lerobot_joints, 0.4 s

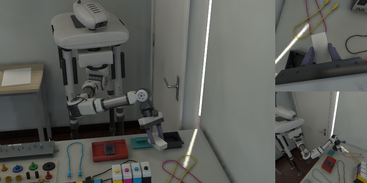R joints 32 92 -71 95 -108 87 42, 848 169 96, 48 16 -86, 33 -94 1, 44. Torso joints 517. Camera 2091 -288 1059, -85 25 -47, 28 96 0
{"j1.pos": 31.5, "j2.pos": 91.6, "j3.pos": -70.7, "j4.pos": 95.2, "j5.pos": -107.7, "j6.pos": 87.0, "j7.pos": 42.1, "grip.pos": 40, "t1.pos": 516.7}

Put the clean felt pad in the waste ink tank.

{"j1.pos": 30.9, "j2.pos": 88.9, "j3.pos": -67.5, "j4.pos": 95.8, "j5.pos": -98.5, "j6.pos": 83.8, "j7.pos": 17.7, "grip.pos": 39, "t1.pos": 517.5}
